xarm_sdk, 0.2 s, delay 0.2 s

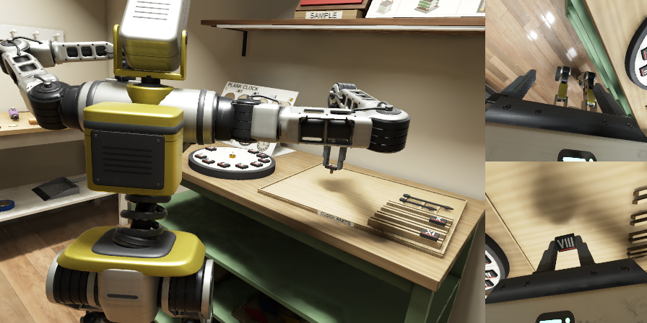R 256 -494 101, 0 -1 -100, -64 -77 1, 35. L 360 162 171, 0 0 -100, 0 -100 0, 110. Base. Camera -744 -204 388, 96 -2 -29, 1 -100 8
right.set_servo_cartesian([255.9, -494.0, 100.6, 179.6, -0.2, -39.8])
right.set_gripper_position(269)
left.set_servo_cartesian([359.9, 162.4, 171.0, 180.0, 0.0, 0.1])
left.set_gripper_position(850)
base.move(0.0, 0.0, 0.0)

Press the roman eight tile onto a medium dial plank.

right.set_servo_cartesian([308.7, -405.6, 100.0, 180.0, 0.1, -40.3])
right.set_gripper_position(3)
left.set_servo_cartesian([360.0, 162.4, 171.1, 180.0, 0.0, 0.1])
